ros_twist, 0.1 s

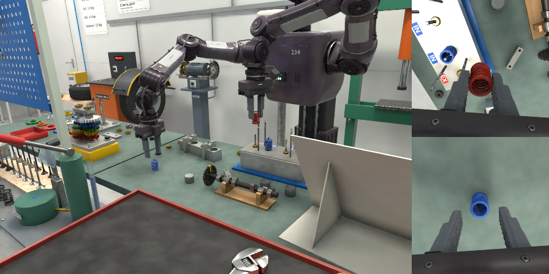R 603 -286 934, 0 1 -100, -99 -17 0, 45. L 373 33 1087, 0 0 -100, 97 -26 0, 27. Base. Camera 1168 679 1360, -62 -71 -32, -74 67 -5

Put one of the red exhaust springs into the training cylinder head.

right_twist: {linear: {x: -0.003, y: -0.001, z: 0.001}, angular: {x: 0.00, y: 0.00, z: 0.00}}
right_gripper: {position: 0.045}
left_twist: {linear: {x: -0.114, y: -0.102, z: 0.003}, angular: {x: -0.02, y: -0.01, z: 0.94}}
left_gripper: {position: 0.001}
cmd_vel: {linear: {x: 0.000, y: 0.000}, angular: {z: 0.00}}
